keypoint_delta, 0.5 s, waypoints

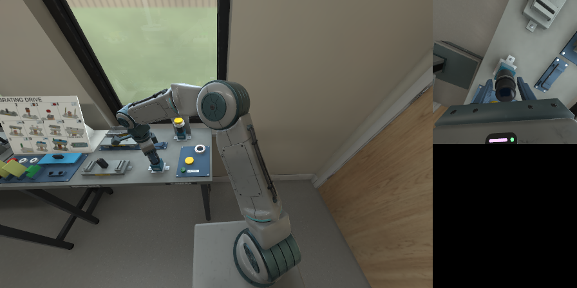R -292 516 413, -1 100 2, -57 -2 82, 54. Base. Camera 1420, 0 73 69, 100 0 0

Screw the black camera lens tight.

R500501501531499572470501425 B500500500
